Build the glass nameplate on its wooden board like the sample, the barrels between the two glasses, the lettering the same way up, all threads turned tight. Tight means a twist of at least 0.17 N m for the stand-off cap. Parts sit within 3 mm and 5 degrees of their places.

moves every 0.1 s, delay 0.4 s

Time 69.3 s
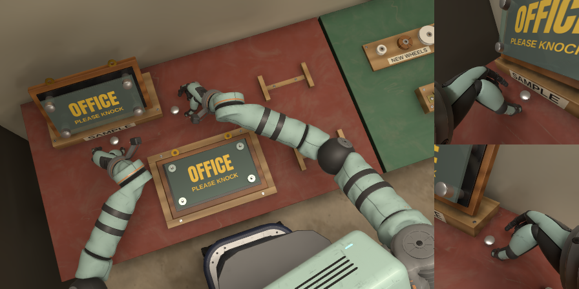C577 R482778347453587484467500595033t513508605i513570606m505537562e579741301 L432778313501587550600500498032t513492605i512430605m506464562e433745219

hold
R491506497t500505500i500496500 L501506510t500496500i500505500
R483513494 L501513520501499500500
R485513494i500496500 L501512518i500505500
R491508496t500501500 L502508511t500496500i500504500
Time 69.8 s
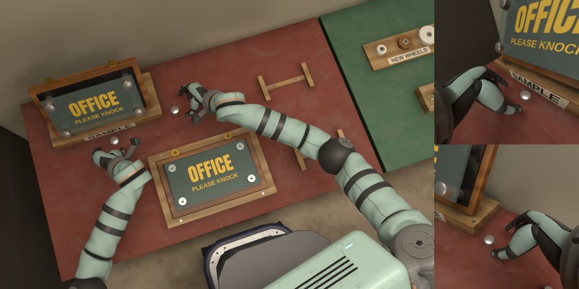C577 R483778347453587484468500595033t513508605i513570606m505537562e580742301 L432778313501587550600500498032t513492605i512430605m506464562e433745219

R497505498t500504499i500495499m500500499 L502505505t500500499i500501500
R501504498t500501500i500498500m500500501 L502504500t500495499i501506499m500500499
R502501499500501500500t500502500i500497500m500500501 Lt500499500i500501500m500500501
Rt500506499i500494499m500500499 L501499499t500497500i500503500
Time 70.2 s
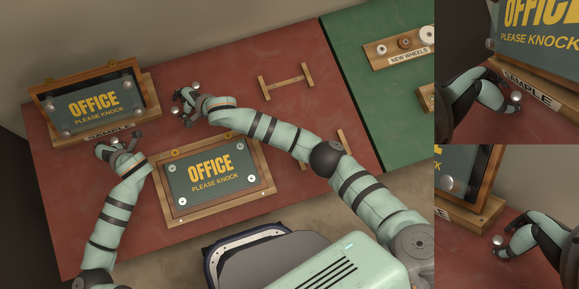C577 R477783346453586484467500595027t513512605i513567606m505537562e574741299 L432783319501587550600500498027t513488605i512434605m506464562e436747225

R501498499t500501500i500498500m499500500 Lt500499500i500498500
Ri500502500
Rt500501501i500499501m500500501 Lt500498500i500502500
R502500499t500504500i500496500 L502500499t500496500i500504500
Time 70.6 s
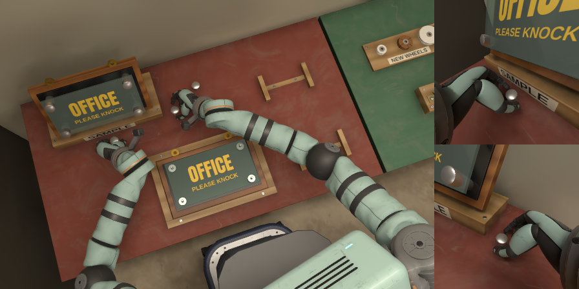C577 R476785345452587484468500595023t513514604i513563605m505537563e572741298 L432785321501586550600500498021t513485604i513439605m506464561e437747226

R502501499t500505500 L501501499t500496500
R501500499t500505500i500494500 L501500499t500496500i500504500
R501499499t500504500 Lt500496500i500504500
Rt500504500i500495500 Li500504500
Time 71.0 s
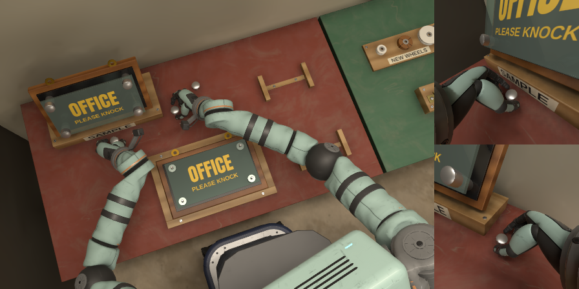C577 R476785345453587484468500595019t513517605i513561606m505537562e572741298 L432785321501586550600500498019t513483604i513439605m506464563e437747226

Rt500503499i500497499m500500499 L501498500t500496500i500504500
Rt500507498i500493498m500500497 Lt499500500i499500500
Lt500496499i501504499m500500499
Rt500508498i501492498m500500497 L501497499t500494498i501506498m500500497
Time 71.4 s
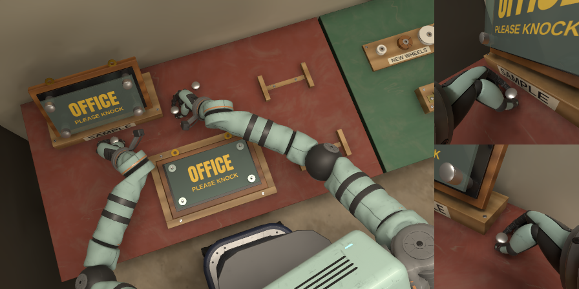C577 R476786345453587484468500595013t513521605i513556606m505537563e572741297 L432786321501586550600500498013t513479604i513444605m506464563e437748226

R501495499m500500497 L502492496
R501491499500499500500t500506499i501494499 L503485492500501500500t501494499i501506499m500500497e494495496
R502486499t500504499i501495499m500500497 L505475487500502501500m500500497e491492493
R502482499500499500500 L508466483500503501500
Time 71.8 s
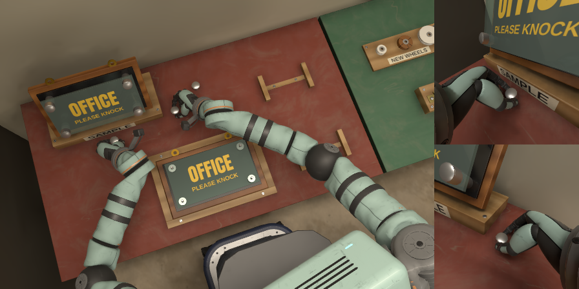C577 R476786345453587484468500595011t513522604i512555605m505537560e572741297 L432786321501586550600500498011t513478604i513445605m506464562e437748226

R504478497500499500500m500500499 L514465478500504500500m500500497
R506474494500498500500m500500501 L519469475500506500500e497502484
R511475489500497500500t500506499m500500501e516500508 L517479481500511500500e497503483
R517478485500497500500i501494498 L513490487499516500500m500499498
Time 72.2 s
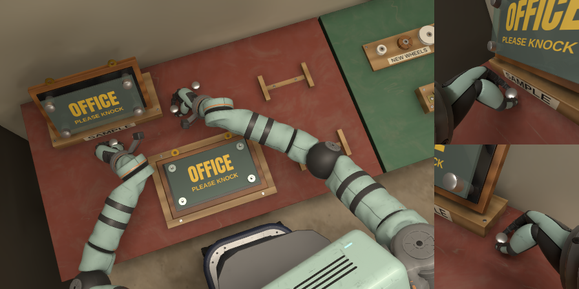C577 R476782346453587484467500595012t513522604i513555606m505537557e572741298 L434778317502586550600500496010t513477604i513445605m506464558e435746223

R521486481500496500500t501507499i501493498m500500499 L513495489499518500500
R523492478500495500500t501508499m500500498 L515496488500519500500
R525495477500495500500 L518496486500519500500
R525496477499495500500 L519497486500518500500
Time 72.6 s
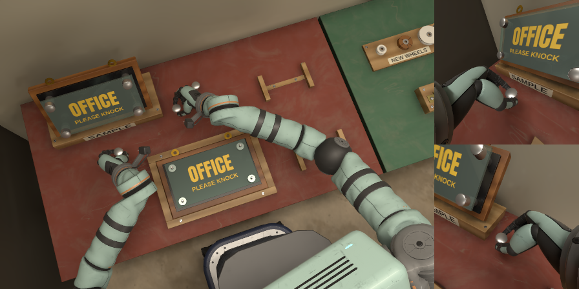C577 R480772342454587482464500593011t512522604i513555606m505537557e577740301 L440768308508586550598500483010t513477604i513445605m506464556e433746215

R525497477499495500500 L519498486500518500500
R525497477499495500500 L520498486500518499500
R525497477500496500500i500495499m500501499 L520498486500519499500
R525498477500496500500t500502499e526505497 L519498486500519500500
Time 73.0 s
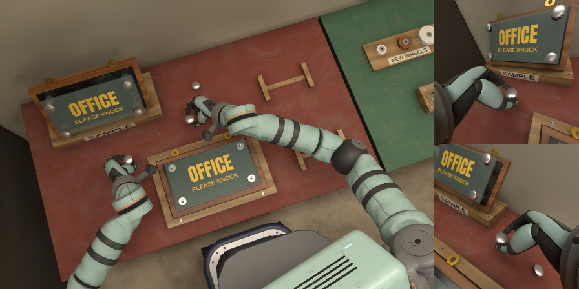C577 R490769333455587480458499591011t512522605i513555605m506537555e589746302 L448767302522587545589501455011t513477604i513445605m506463554e428740206

R524498477499496500500t499498501i499504502m500500508 L519497486500518500500
R515498486499497500500t499500501i499501502 L512498491500511500500
R505499495i500499501
Rt500504500i501495500
